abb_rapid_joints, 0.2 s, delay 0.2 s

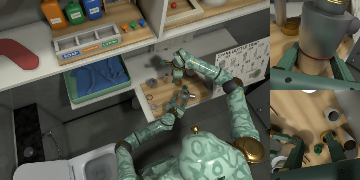R joints 92 32 -75 79 -142 123 112, 585 -204 948, -1 1 -100, 94 -34 -1, 44. L joints 53 2 -85 87 -11 -35 -106, 468 -226 845, 55 -80 -24, -82 -57 -1, 61. Torso joints 268. Base. Camera 163 199 1898, 41 -14 -90, -35 -94 -1
T_ROB_R: MoveAbsJ [92.3,32.3,-74.5,78.6,-141.5,123.3,111.5], vmax, fine, tool0;
T_ROB_R: g_MoveTo 44.1;
T_ROB_L: MoveAbsJ [52.7,2.1,-84.7,87.3,-10.5,-35.3,-106.1], vmax, fine, tool0;
T_ROB_L: g_MoveTo 60.9;
Set_torso [268.4];
Set_base [0.0,0.0,0.0];

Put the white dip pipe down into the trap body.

T_ROB_R: MoveAbsJ [92.6,22.0,-75.5,58.0,-141.7,117.2,104.8], vmax, fine, tool0;
T_ROB_L: MoveAbsJ [52.6,2.1,-84.7,87.3,-10.9,-35.2,-106.2], vmax, fine, tool0;
T_ROB_L: g_MoveTo 51.8;
Set_base [0.0,0.2,0.0];
